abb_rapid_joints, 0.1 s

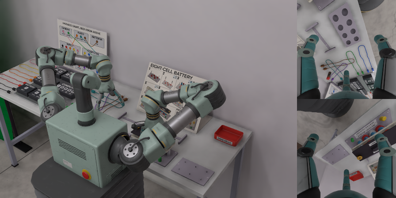R joints 119 26 -111 137 -104 80 -120, 334 -94 180, 8 1 -100, 92 38 7, 142, tips 0 -82 147, 71 41 146, -71 41 146. L joints 124 53 -125 115 -101 91 -150, 434 289 190, 0 -1 -100, -100 -5 0, 142, tips 0 82 146, 71 -41 147, -71 -41 147. Torso joints 342. Base. Camera -717 -860 1263, 67 51 -55, 59 -81 -3
T_ROB_R: MoveAbsJ [119.0,26.4,-111.2,137.3,-104.3,79.5,-119.6], vmax, fine, tool0;
T_ROB_R: g_MoveTo 142.1;
T_ROB_R: Set_thumb [0.0,-82.0,146.7];
T_ROB_R: Set_index [71.4,41.5,146.3];
T_ROB_R: Set_middle [-71.2,41.0,146.3];
T_ROB_L: MoveAbsJ [124.0,53.0,-124.6,115.5,-101.2,90.5,-149.6], vmax, fine, tool0;
T_ROB_L: g_MoveTo 142.1;
T_ROB_L: Set_thumb [0.0,81.7,146.4];
T_ROB_L: Set_index [70.9,-41.1,146.6];
T_ROB_L: Set_middle [-71.2,-41.2,146.8];
Set_torso [342.1];
Set_base [0.0,0.0,0.0];

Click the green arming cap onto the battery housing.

T_ROB_R: MoveAbsJ [120.2,27.6,-110.1,135.0,-97.3,80.4,-131.0], vmax, fine, tool0;
T_ROB_R: Set_thumb [0.0,-82.3,145.9];
T_ROB_R: Set_index [71.2,41.5,146.4];
T_ROB_R: Set_middle [-71.2,41.1,146.3];
T_ROB_L: Set_thumb [0.0,81.6,146.7];
T_ROB_L: Set_index [71.2,-41.3,146.5];
T_ROB_L: Set_middle [-71.2,-41.1,146.9];
